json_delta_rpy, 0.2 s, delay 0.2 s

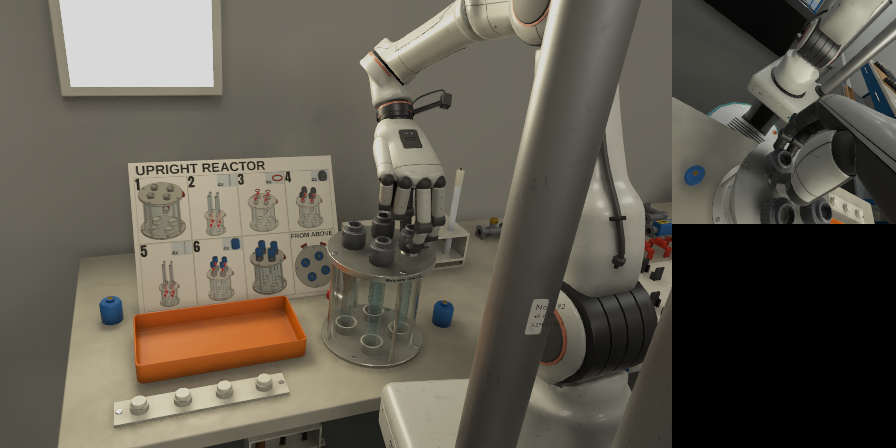R 436 85 230, 1 -1 -100, -99 -12 0, 32, tips 21 40 176, 34 94 177, 8 94 177, -14 60 79, -31 60 72. Base. Camera -405 374 642, 89 -16 -42, -15 -99 7

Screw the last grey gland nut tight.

{"arm": {"position": {"x": 0.6, "y": -0.1, "z": 0.0}, "rotation": {"roll": -0.2, "pitch": 0.0, "yaw": -3.4}, "grip": 0.13}}
